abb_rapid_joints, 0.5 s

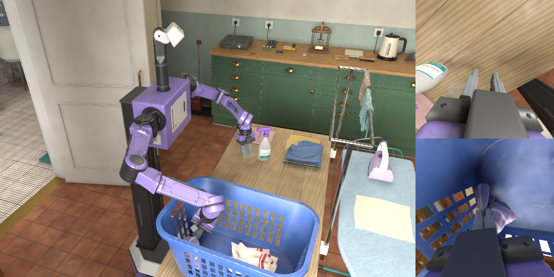R joints 90 78 67 91 -50 -106 -38, 387 -473 919, -37 4 -93, 92 -10 -37, 6. L joints 41 51 123 116 -88 -104 41, 447 179 918, 9 -10 -99, -72 -69 0, 31. Torso joints 840. Base. Camera 761 -1435 2032, -27 80 -53, 95 31 -1
T_ROB_R: MoveAbsJ [90.0,77.7,66.8,91.0,-49.6,-106.2,-38.4], vmax, fine, tool0;
T_ROB_R: g_MoveTo 6.3;
T_ROB_L: MoveAbsJ [40.6,51.5,122.8,115.8,-87.6,-104.4,40.9], vmax, fine, tool0;
T_ROB_L: g_MoveTo 30.9;
Set_torso [840.2];
Set_base [0.0,0.0,0.0];

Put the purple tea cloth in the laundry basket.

T_ROB_R: MoveAbsJ [87.1,67.7,66.1,77.6,-46.7,-103.7,-43.8], vmax, fine, tool0;
T_ROB_R: g_MoveTo 5.7;
